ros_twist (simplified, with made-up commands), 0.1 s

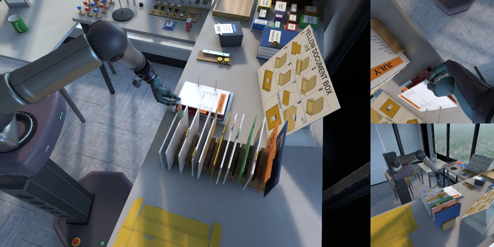R 508 320 53, 95 -17 -26, -28 -17 -94, 0, tips 15 40 124, 27 54 125, 7 53 125, -10 41 57, -22 37 54. Base. Camera 589 -329 882, -4 54 -84, 100 5 -2

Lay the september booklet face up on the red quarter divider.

twist: {linear: {x: 0.000, y: 0.000, z: 0.000}, angular: {x: 0.00, y: 0.00, z: 0.00}}
gripper: {position: 0.000}
thumb: {thumb_x: -0.024, thumb_y: -0.167, thumb_z: 0.129}
index: {index_x: 0.036, index_y: 0.086, index_z: 0.052}
middle: {middle_x: 0.013, middle_y: 0.081, middle_z: 0.065}
ring: {ring_x: 0.000, ring_y: 0.000, ring_z: 0.000}
little: {little_x: 0.000, little_y: 0.000, little_z: 0.000}
cmd_vel: {linear: {x: 0.000, y: 0.000}, angular: {z: 0.00}}
